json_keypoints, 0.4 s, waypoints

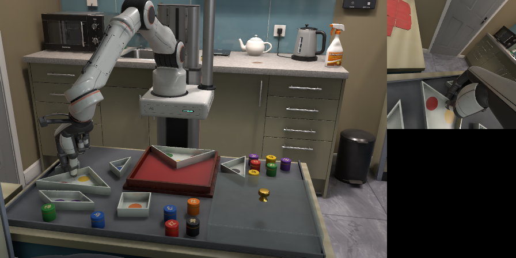R 664 -189 818, 6 6 -100, -70 -71 -8, 0, tips 21 57 176, 33 75 178, 8 76 177, -14 59 80, -31 59 72. Base. Camera 1637 336 1363, -93 -13 -36, -15 99 2
{"arm": {"points": [656.8, -196.3, 938.0, 670.9, -182.1, 819.3, 656.9, -196.2, 817.6], "thumb": [21.1, 56.5, 176.0], "index": [32.8, 75.5, 177.8], "middle": [8.2, 75.5, 176.8], "ring": [-14.4, 59.4, 79.8], "little": [-31.0, 59.5, 72.5]}, "base": [0.0, 0.0, 0.000]}

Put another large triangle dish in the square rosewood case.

{"arm": {"points": [655.9, -184.5, 990.3, 669.0, -169.6, 871.6, 655.7, -184.4, 869.9], "thumb": [24.6, 84.1, 164.4], "index": [29.9, 61.6, 172.0], "middle": [7.8, 64.0, 171.3], "ring": [-14.4, 61.1, 78.7], "little": [-30.4, 59.5, 72.1]}}
